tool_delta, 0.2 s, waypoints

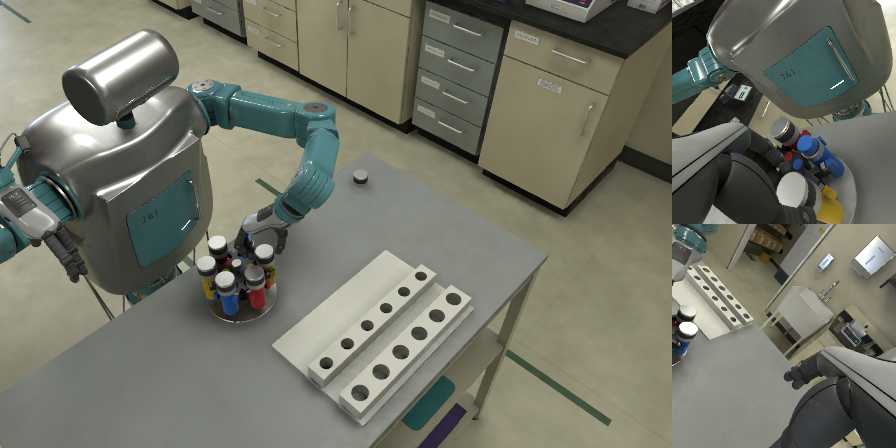R -463 694 625, 0 100 0, 82 0 -57, 96, tips 15 -12 123, 21 106 124, 4 106 125. L -149 877 807, -1 100 -1, 100 1 -1, 42, tips 20 -18 124, 20 -76 125, 3 -73 125. Base. Camera 1016, 0 70 71, 100 -1 0

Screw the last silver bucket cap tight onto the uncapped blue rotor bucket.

R500500500t500500500i500500500 L500500498500500499501t496500500i501501500m501498500 B500500500
